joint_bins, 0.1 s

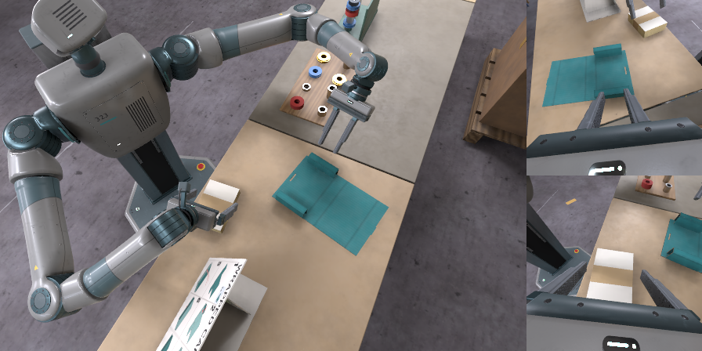R joints 74 24 -66 111 -75 78 -36, 455 68 940, -33 55 -77, 86 51 0, 128. L joints 69 80 -58 93 -57 83 -63, 546 458 972, 15 -63 -77, -97 -23 0, 45. Torso joints 614. Base. Camera 887 -32 1855, -39 26 -88, 62 78 -4

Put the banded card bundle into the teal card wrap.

125 128 127 128 125 127 126 255 128 128 128 128 128 128 128 89 128 128 128 128
